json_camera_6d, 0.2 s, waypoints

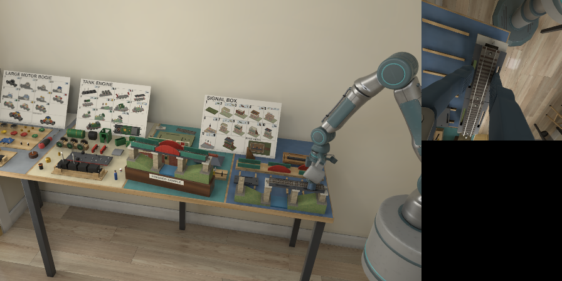R 436 198 1598, -6 89 45, -16 44 -88, 36. Base. Camera 1102, 5 -86 -52
{"arm": {"position": [0.436, 0.198, 1.598], "rotation": [0.985, 0.129, -0.112, -0.158, 0.440, -0.884], "gripper": 0.036}, "base": [0.000, 0.000, 0.000]}

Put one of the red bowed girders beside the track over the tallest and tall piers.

{"arm": {"position": [0.436, 0.198, 1.598], "rotation": [0.985, 0.128, -0.112, -0.158, 0.439, -0.884], "gripper": 0.045}, "base": [0.000, 0.000, 0.000]}
